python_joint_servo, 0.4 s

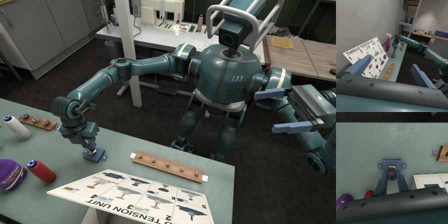R joints 100 36 -90 47 -88 100 168, 600 -357 927, 0 0 -100, -39 92 0, 25. L joints 66 43 -4 118 -79 80 1, 398 159 1199, 45 -87 -21, -89 -44 -7, 110. Torso joints 259. Base. Camera 776 65 1509, -60 -30 -74, -46 89 2
right.servo_j([1.749, 0.633, -1.566, 0.829, -1.537, 1.753, 2.938])
right.gripper.move(0.025)
left.servo_j([1.157, 0.752, -0.071, 2.064, -1.387, 1.404, 0.025])
left.gripper.move(0.110)
torso.move(0.259)
base.move(0.000, 0.000, 0.000)

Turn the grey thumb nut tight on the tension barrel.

right.servo_j([1.751, 0.631, -1.566, 0.826, -1.538, 1.754, 2.936])
right.gripper.move(0.040)
